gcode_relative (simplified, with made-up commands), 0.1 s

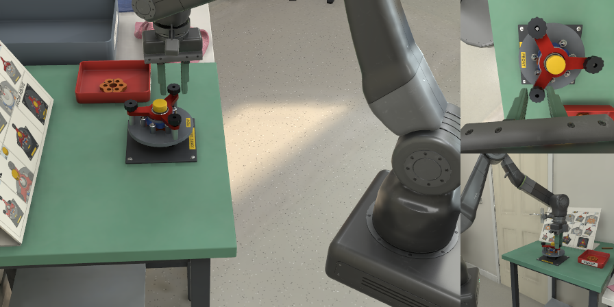R 580 7 938, 0 0 -100, 76 65 0, 31. Base. Camera -81 912 1705, 38 -66 -64, -85 -52 3

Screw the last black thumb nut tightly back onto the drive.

G91 G1 X-0.1 Y-0.1 Z0.0 A0.2 B-0.4 C12.7 S20.4
